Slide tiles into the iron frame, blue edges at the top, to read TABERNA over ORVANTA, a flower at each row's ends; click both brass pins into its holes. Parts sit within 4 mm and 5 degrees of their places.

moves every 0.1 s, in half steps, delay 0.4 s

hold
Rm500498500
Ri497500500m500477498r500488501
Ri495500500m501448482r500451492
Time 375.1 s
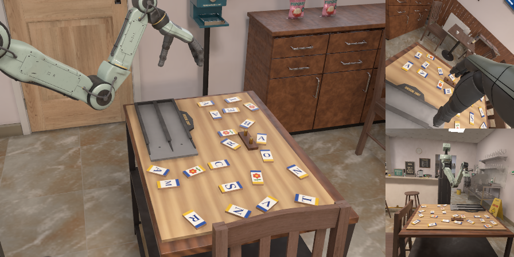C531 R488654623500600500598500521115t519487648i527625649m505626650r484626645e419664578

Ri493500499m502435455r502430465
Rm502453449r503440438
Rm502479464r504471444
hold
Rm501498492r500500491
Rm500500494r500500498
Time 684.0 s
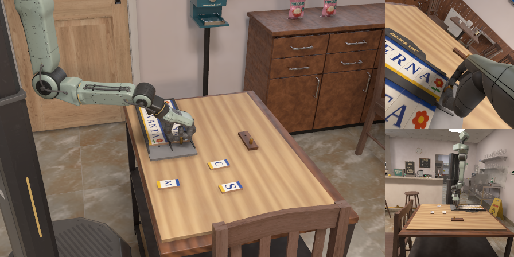C531 R490725597507600501597493523001t523541629i524568631m508554574r486552566e374664600

Rt504526485i504476483
Rt505528482i506474480
R499506502t505530481i506473479
R500512500
R500516500
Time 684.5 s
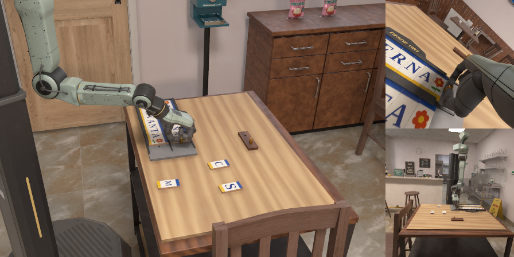C531 R490725597507600501597493523001t523541628i525568631m508554576r486552567e374664600

R500520500
R500522500
R499526502
R500526500
R500522500
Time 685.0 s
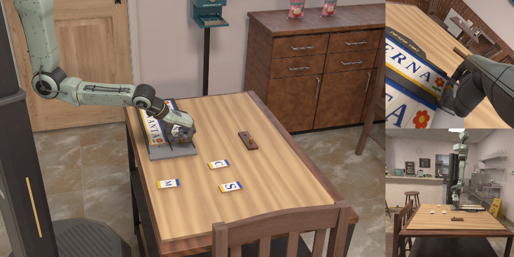C531 R490726597507600502597493523001t523541628i525568631m508554576r486552567e374664600

R500524500
hold
hold
R497514500
R497506500
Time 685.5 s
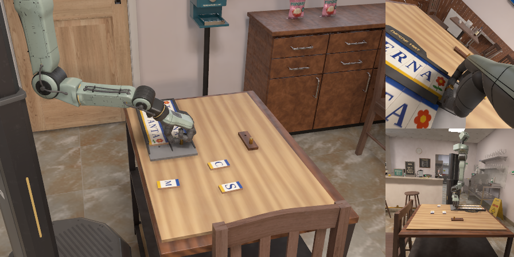C531 R491727597508600502597492523001t523541628i525568630m508554576r486552567e374664600

R497500500
R497496500
hold
R498496499
hold
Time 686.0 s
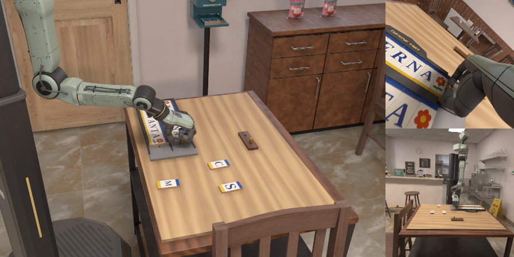C531 R491727597507600501597493523001t523541629i525568631m508554576r486552567e374664600

hold
R500500500
hold
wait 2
Rt502519489i504482488
R500498500t500503498i500496498
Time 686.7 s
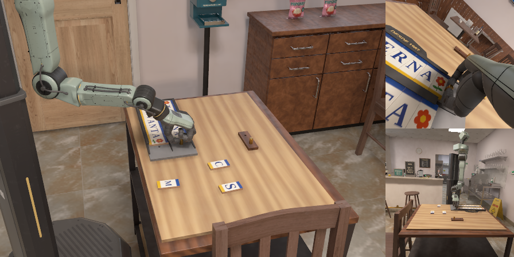C531 R490727597507600501597493523000t523542629i524568631m508554576r486552567e374664600

Rt500499500i500501500
hold
Rt500499500i500501500
Ri500501500
Rt500496499i499504499
Rt500492501i499509499m500499505r500498505
Rt500491500i499510499m500499507r501497508
Rt499496500i499506500m500500507r501498509
Rt500500499m499500507r500499507
Rm499499506
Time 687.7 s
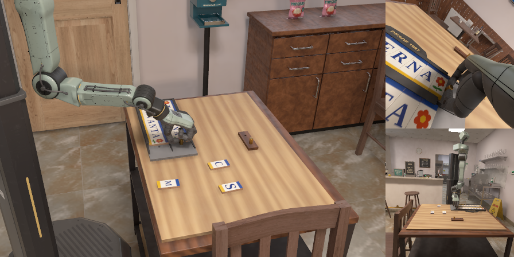C531 R490726597507600501597493523009t523536629i524574631m508554577r486551568e374664600

Rt500501500m500499505r500500503
Rm500500502
R500498500m500500502
R500492500
R500482500
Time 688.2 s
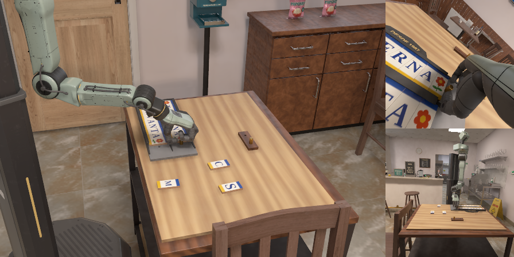C531 R490726597507600501597493523015t522533629i523580631m508552588r486548579e374664600

R499470502
R503466500
R513476499500498500500
R533484502500496500500
R563484501500492500500
R590484501500490500500
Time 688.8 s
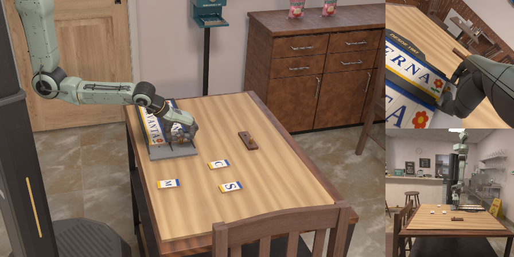C531 R490722597507600501597493523015t522533629i523580631m508552590r487549580e374664600

R606484503500488500500
R614486503500488500500
R616486503501488498500
R612484502501488498500
R605486502500488500500
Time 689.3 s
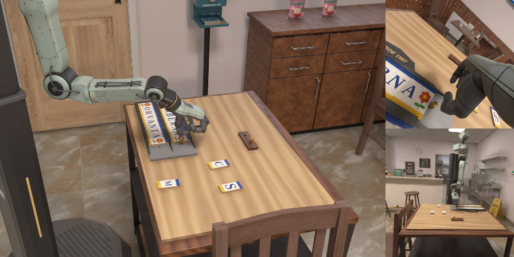C531 R507717597507600502596493529015t522533629i523580631m508552590r487549580e394663597

R598488501498490499500
R585488502500492497500
R573490501501492498500
R566492501501492498500
R553494501500494497500
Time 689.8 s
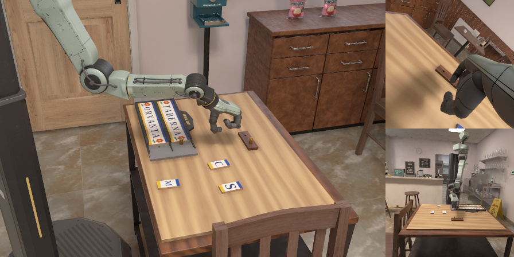C531 R537713598505600503591494540015t522533629i523580631m508552590r487549580e426651592

R539496501500496497500
R522498501
hold
hold
hold
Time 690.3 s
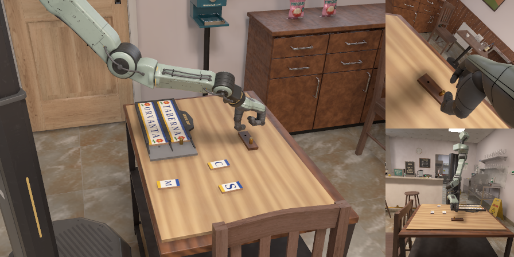C531 R556711598506600503588493547015t522533629i523580631m508552590r487549580e446636590

hold
R500510500e500510500
R500524500e500524500
R500534500e500536500
R500532500e500536500
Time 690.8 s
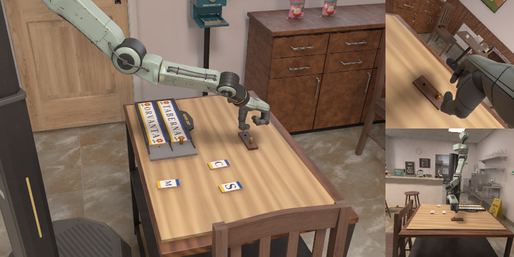C531 R558711598506600503588493547015t522533629i523580631m508552590r487549580e447635589

R500520500e500526500
hold
hold
hold
hold
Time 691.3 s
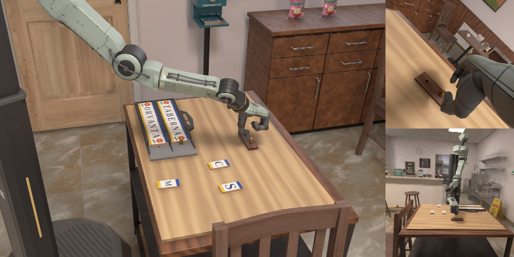C531 R558718598506600503588493547015t522533629i523580631m508552590r487549580e447643589

hold
R501516498
R501530498
R501532498
R500530500
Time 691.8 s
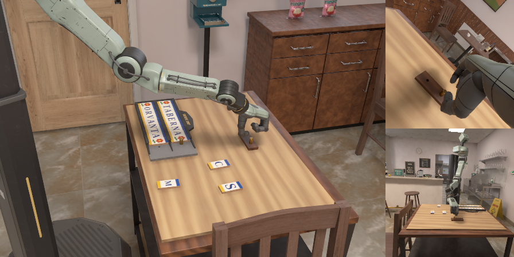C531 R558718598506600503588493547015t522533629i523580631m508552590r487549580e447643589

R500522500
R500514500
hold
hold
hold
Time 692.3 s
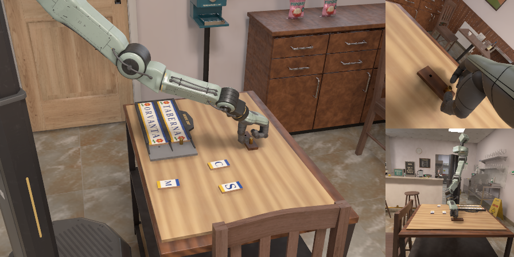C531 R558725598506600503588493547015t522533629i523580631m508552590r487549580e450640589

R499500502
hold
Rt500502500i500498500
Rt500505500i501495500
Ri501495500
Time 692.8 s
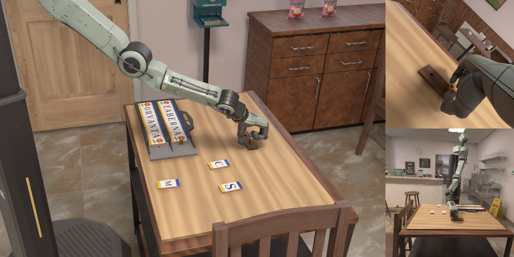C531 R558727598506600503588493547015t522533629i523580631m508552590r487549580e451638589

Ri501495500
Ri500495500
Rt500501500i500495500
Rt500502500i501495500
Rt500503500i501495500
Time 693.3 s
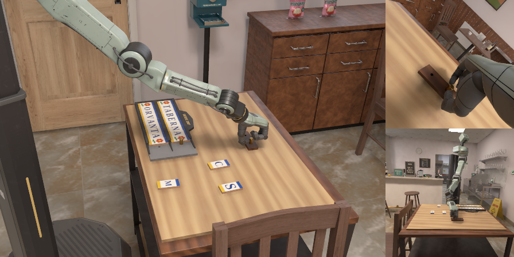C531 R558727598506600503588493547008t522537629i524576631m508552590r487549580e451638589

Ri501495500
Rt500504497i500495497m500500499
Rt502516491i503485490m500500497r500500497
Rt503526484i505476482m500500496r500500496
Rt504529482i506474480m500500496
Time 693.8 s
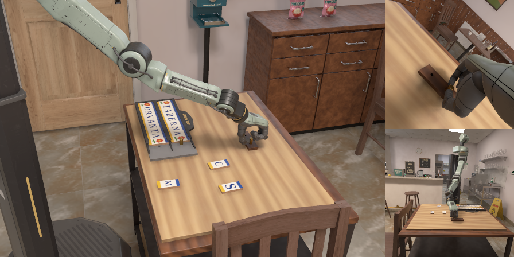C531 R558727598506600503588493547002t522539629i525569631m508552590r487549580e451638589

R500494500t504530482i506472480m500500496r500500497
R500488500t504527484i506475482m500500496r500500497
R500484500t503523487i505478485m500500496r500500497
R500482500t503519489i504481487m500500496r500501497
R500478500t502515492i503485491m500500496r500501497
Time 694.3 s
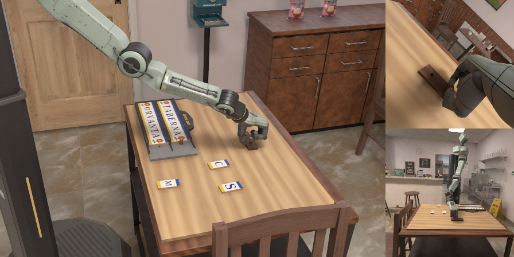C531 R558726598507600503588493547000t522541628i525568631m508552585r487549575e451639589

R496476499t502514492m500500496r500501497
R481474499
R467472498t502514493m500501497r500501497
R452476498t502517491i500483489
R436486496t503520489i501480487m500501499r500501498
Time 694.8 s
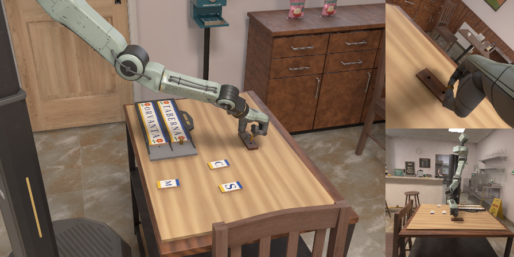C531 R558721598507600503588493547000t522541628i527568631m508553578r487550571e448642589

R425496495500500503500t504523487i502478485r500501499
R416500494t504526484i503475482
R404502493t505529482i506473479
R394502493t505530481i506472478
R386500494t505530480
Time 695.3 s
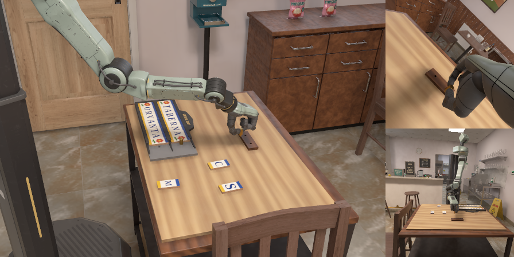C531 R543716597507600503588493547001t522541629i525568631m508554575r487551567e430656591

R380502492
R380502492
R380502492
R380504492
R383506492
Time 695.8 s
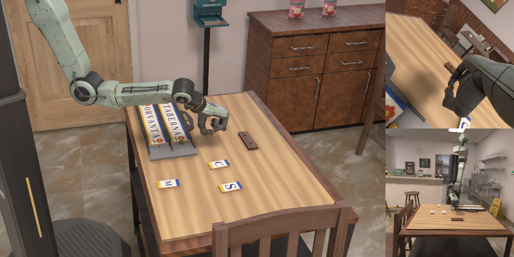C531 R513715595507600503588493547000t522541629i525568631m508554576r487552567e402668594

R387512492
R400518495
R426518496
R457514498
R482508497t505529481
